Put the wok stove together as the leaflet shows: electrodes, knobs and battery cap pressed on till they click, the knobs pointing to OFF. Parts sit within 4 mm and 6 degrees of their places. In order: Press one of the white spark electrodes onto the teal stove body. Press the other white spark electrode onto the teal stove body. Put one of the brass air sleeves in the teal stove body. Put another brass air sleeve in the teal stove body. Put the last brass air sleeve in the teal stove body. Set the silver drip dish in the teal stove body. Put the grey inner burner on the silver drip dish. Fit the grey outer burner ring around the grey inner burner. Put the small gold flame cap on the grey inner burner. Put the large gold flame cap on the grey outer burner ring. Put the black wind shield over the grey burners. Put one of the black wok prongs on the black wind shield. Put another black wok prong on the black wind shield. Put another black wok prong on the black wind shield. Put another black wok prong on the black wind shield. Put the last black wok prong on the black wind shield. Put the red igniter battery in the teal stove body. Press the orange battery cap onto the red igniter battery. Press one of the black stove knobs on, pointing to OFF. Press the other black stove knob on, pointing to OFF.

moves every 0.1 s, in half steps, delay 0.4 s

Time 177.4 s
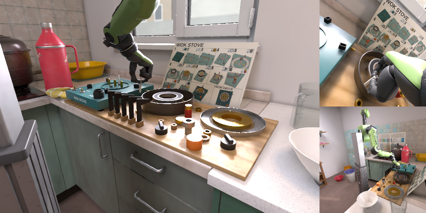C521 R476546438498600494573506569000t517536606i519554608m507544563r490542556e493468362

R427498581504466499500
R427498581506466498500
R430500576506468498500
R437502566506474498500
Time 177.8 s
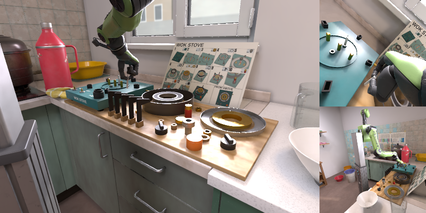C521 R460546456498600495551506586000t517536606i519554608m507544563r490542556e480478372

R453500547504480499500
R470500527504488499500
R487500512
hold
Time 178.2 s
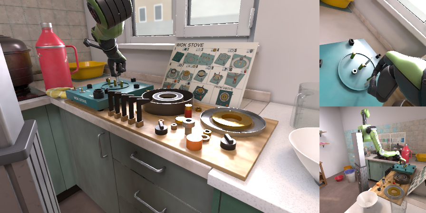C521 R445546474500600497527503596000t517536606i519554608m507544563r490542556e465483383

R502498499500500500500
hold
R500500500
R499502498502498499500
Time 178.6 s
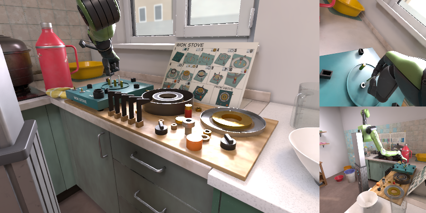C521 R437547481501600499517501598000t517536606i519554608m507544563r490542556e458483389

R498502499506494500500
R497504497508490500500
R499504496508490500500
R499506496506494500500
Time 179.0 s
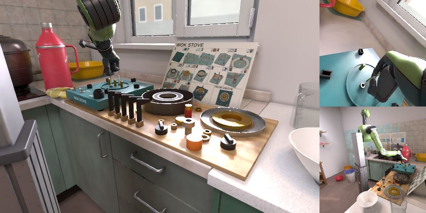C521 R437547481501600499517500599000t517536606i519554608m507544563r490542556e458483389

R498506499
R498506499500498500500
R498506501
R500506500
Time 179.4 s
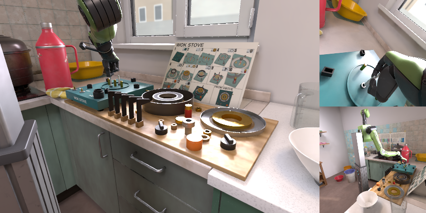C521 R437548481501600505511495599000t517536606i519554608m507544563r490542556e459484386

R500506500
R498506499
R497506497
hold
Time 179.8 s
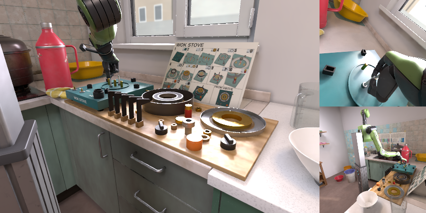C521 R437549481501600505510495599000t517536606i519554608m507544563r490542556e459484386

R499502498500500500500
hold
hold
hold
